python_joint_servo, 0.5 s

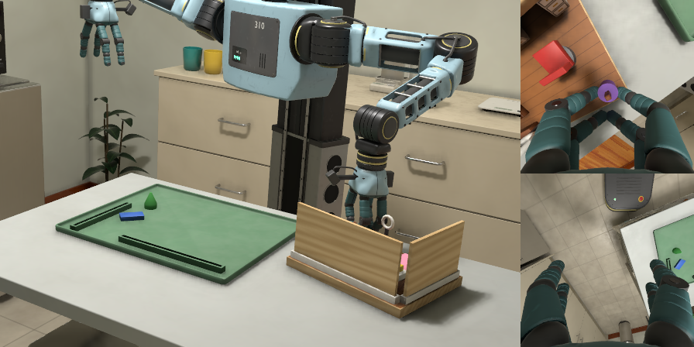R joints 119 51 -99 107 -69 98 146, 432 -196 294, 0 0 -100, 0 100 0, 112, tips 19 -66 131, 19 66 131, -19 66 131, -19 -66 131. L joints 88 127 -110 122 -101 70 -118, 211 513 42, 0 0 -100, -42 -91 0, 19, tips 18 18 130, 19 -17 131, -19 -7 127, -19 6 127. Torso joints 705. Base. Camera 1240 1401 577, -61 -73 -31, -78 63 6
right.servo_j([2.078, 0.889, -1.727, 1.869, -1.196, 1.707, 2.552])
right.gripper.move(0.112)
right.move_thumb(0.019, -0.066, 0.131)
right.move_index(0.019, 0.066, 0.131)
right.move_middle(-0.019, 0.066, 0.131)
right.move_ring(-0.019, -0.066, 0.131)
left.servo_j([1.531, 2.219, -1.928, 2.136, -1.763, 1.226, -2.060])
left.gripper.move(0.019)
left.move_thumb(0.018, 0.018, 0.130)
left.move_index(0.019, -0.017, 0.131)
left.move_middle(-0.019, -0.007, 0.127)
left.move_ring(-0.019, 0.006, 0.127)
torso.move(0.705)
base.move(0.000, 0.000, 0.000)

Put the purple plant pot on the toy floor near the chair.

right.servo_j([2.077, 0.887, -1.727, 1.865, -1.196, 1.708, 2.550])
left.servo_j([1.550, 2.209, -1.960, 2.126, -1.780, 1.218, -2.054])
left.gripper.move(0.003)
left.move_thumb(0.018, 0.009, 0.128)
left.move_index(0.019, -0.002, 0.126)
left.move_middle(-0.019, -0.004, 0.126)
left.move_ring(-0.019, 0.003, 0.126)
